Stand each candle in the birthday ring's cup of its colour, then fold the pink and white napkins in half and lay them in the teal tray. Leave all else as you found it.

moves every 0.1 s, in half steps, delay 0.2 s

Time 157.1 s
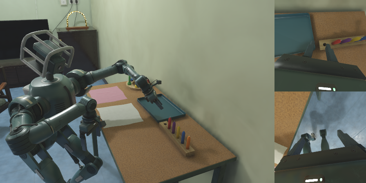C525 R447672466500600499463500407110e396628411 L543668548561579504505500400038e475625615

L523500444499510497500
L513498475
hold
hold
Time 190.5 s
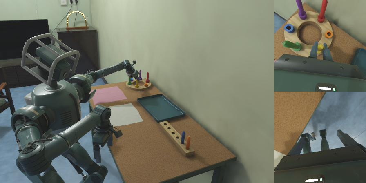C525 R465672447500600500470500405110e419628388 L503681687543579545572500431017e411656639

hold
hold
hold
L500500500500500500521
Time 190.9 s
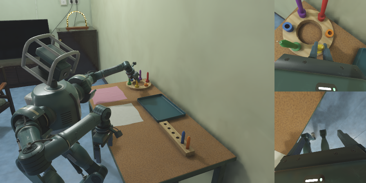C525 R465672447500600500470500405110e419628388 L503683687543579544572500431017e411658639

hold
hold
hold
hold
hold
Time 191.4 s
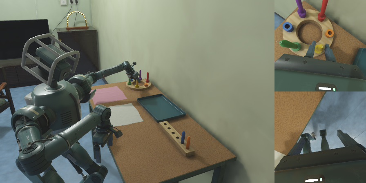C525 R465672447500600500470500405110e419628388 L503683687543579544572500431036e411658639

hold
hold
L500482500
L501458498
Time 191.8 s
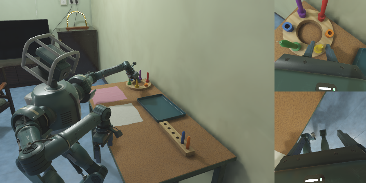C525 R465672447500600500470500405110e419628388 L503683687543579544572500431038e411658639

L503430492
L506416483500502500500
L515432454500506500500
L526462422500510500500
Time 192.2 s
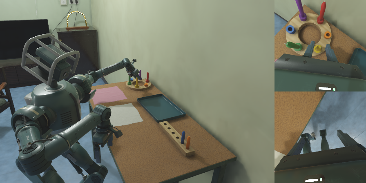C525 R465672447500600500470500405110e419628388 L503674687543579544572500431038e413656639

L534486397500512500500e513498500
L537500382499514502500e517500499
L539504376499516502500e519496500
L541504377500516500500e527486501
